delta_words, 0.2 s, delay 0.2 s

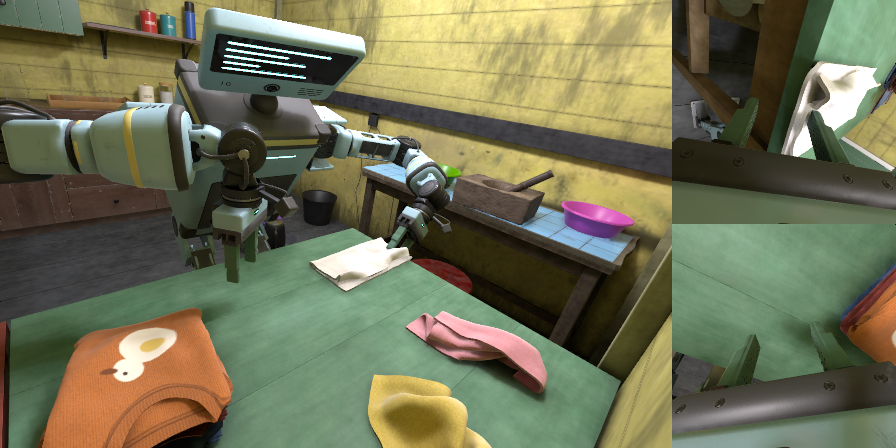R -129 323 500, 1 100 0, -17 0 -99, 61. L 220 429 812, -51 70 -49, -51 -71 -48, 59. Base. Camera 1203, 5 41 91, 99 -12 0

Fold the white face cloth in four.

R right 0 L right 10 down 1 away 8 tipaway 0 close 1 B500500500
